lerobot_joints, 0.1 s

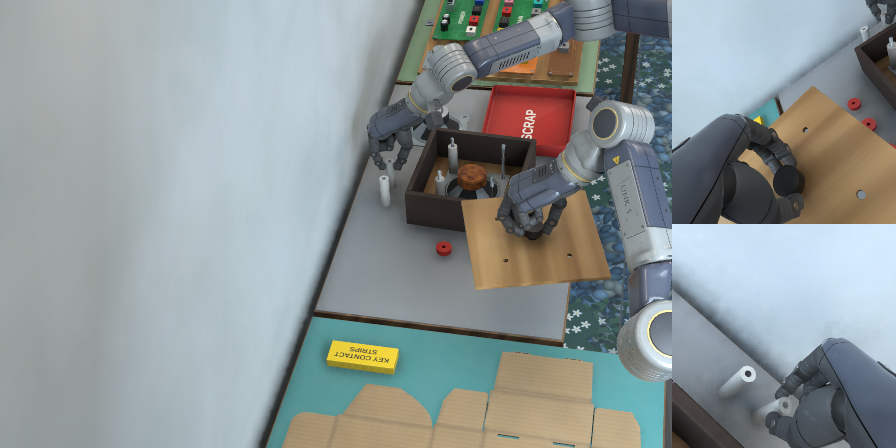R joints 23 77 -83 59 52 -56 39, 701 -133 58, 5 0 -100, 100 6 5, 5, tips 15 32 124, 15 60 126, 7 44 66, -10 42 59, -21 41 53. L joints 48 77 -64 124 57 -104 60, 430 164 191, 0 0 -100, -100 0 0, 24, tips 15 -27 124, 24 -66 125, 6 -66 125, -11 -43 56, -22 -42 51. Torso joints 511. Base. Camera 424 1342 1288, 19 -71 -67, -98 -17 -10
{"right_j1.pos": 23.1, "right_j2.pos": 77.1, "right_j3.pos": -83.2, "right_j4.pos": 58.5, "right_j5.pos": 51.8, "right_j6.pos": -55.8, "right_j7.pos": 38.7, "right_grip.pos": 5, "right_thumb_x.pos": 15.4, "right_thumb_y.pos": 31.9, "right_thumb_z.pos": 124.4, "right_index_x.pos": 15.4, "right_index_y.pos": 59.9, "right_index_z.pos": 126.3, "right_middle_x.pos": 6.7, "right_middle_y.pos": 43.9, "right_middle_z.pos": 66.2, "right_ring_x.pos": -9.8, "right_ring_y.pos": 41.9, "right_ring_z.pos": 58.9, "right_little_x.pos": -21.4, "right_little_y.pos": 41.0, "right_little_z.pos": 52.9, "left_j1.pos": 48.1, "left_j2.pos": 77.1, "left_j3.pos": -63.7, "left_j4.pos": 124.4, "left_j5.pos": 57.3, "left_j6.pos": -103.8, "left_j7.pos": 60.5, "left_grip.pos": 25, "left_thumb_x.pos": 14.6, "left_thumb_y.pos": -26.8, "left_thumb_z.pos": 124.2, "left_index_x.pos": 24.0, "left_index_y.pos": -65.7, "left_index_z.pos": 125.5, "left_middle_x.pos": 6.1, "left_middle_y.pos": -66.4, "left_middle_z.pos": 124.8, "left_ring_x.pos": -10.6, "left_ring_y.pos": -42.5, "left_ring_z.pos": 56.2, "left_little_x.pos": -22.0, "left_little_y.pos": -41.8, "left_little_z.pos": 50.6, "t1.pos": 511.1, "forward.pos": 0.0, "left.pos": 0.0, "turn_left.pos": 0.0}

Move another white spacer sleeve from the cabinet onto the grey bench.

{"right_j1.pos": 23.1, "right_j2.pos": 77.3, "right_j3.pos": -83.0, "right_j4.pos": 58.6, "right_j5.pos": 51.9, "right_j6.pos": -56.0, "right_j7.pos": 38.6, "right_grip.pos": 9, "right_thumb_x.pos": 15.4, "right_thumb_y.pos": 28.9, "right_thumb_z.pos": 124.4, "right_index_x.pos": 15.6, "right_index_y.pos": 61.0, "right_index_z.pos": 125.8, "right_middle_x.pos": 6.7, "right_middle_y.pos": 43.9, "right_middle_z.pos": 66.3, "right_ring_x.pos": -9.9, "right_ring_y.pos": 41.9, "right_ring_z.pos": 59.1, "right_little_x.pos": -21.0, "right_little_y.pos": 41.0, "right_little_z.pos": 52.9, "left_j1.pos": 48.1, "left_j2.pos": 77.2, "left_j3.pos": -63.6, "left_j4.pos": 124.4, "left_j5.pos": 57.3, "left_j6.pos": -103.9, "left_j7.pos": 60.5, "left_grip.pos": 10, "left_thumb_x.pos": 16.8, "left_thumb_y.pos": -48.2, "left_thumb_z.pos": 117.0, "left_index_x.pos": 22.0, "left_index_y.pos": -54.2, "left_index_z.pos": 121.5, "left_middle_x.pos": 6.6, "left_middle_y.pos": -56.4, "left_middle_z.pos": 120.8, "left_ring_x.pos": -10.8, "left_ring_y.pos": -42.8, "left_ring_z.pos": 56.1, "left_little_x.pos": -21.6, "left_little_y.pos": -41.8, "left_little_z.pos": 50.5, "t1.pos": 511.1, "forward.pos": -0.1, "left.pos": 0.0, "turn_left.pos": 0.0}
